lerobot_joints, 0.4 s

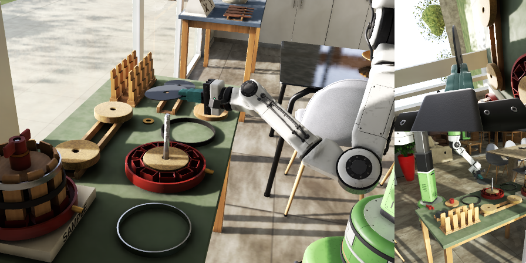R joints -44 41 99 126 -1 -37 50, 717 -366 199, 60 -79 -13, -8 10 -99, 3. Torso joints 460. Base. Camera 1296 647 692, -47 -75 -47, -86 50 7
{"j1.pos": -43.7, "j2.pos": 41.4, "j3.pos": 99.0, "j4.pos": 125.7, "j5.pos": -1.0, "j6.pos": -36.8, "j7.pos": 49.8, "grip.pos": 3, "t1.pos": 460.2, "forward.pos": 0.0, "left.pos": 0.0, "turn_left.pos": 0.0}

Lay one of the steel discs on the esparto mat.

{"j1.pos": -54.4, "j2.pos": 61.5, "j3.pos": 104.5, "j4.pos": 117.2, "j5.pos": -10.1, "j6.pos": -4.4, "j7.pos": 41.9, "grip.pos": 0, "t1.pos": 460.2, "forward.pos": -0.1, "left.pos": 0.0, "turn_left.pos": 0.0}
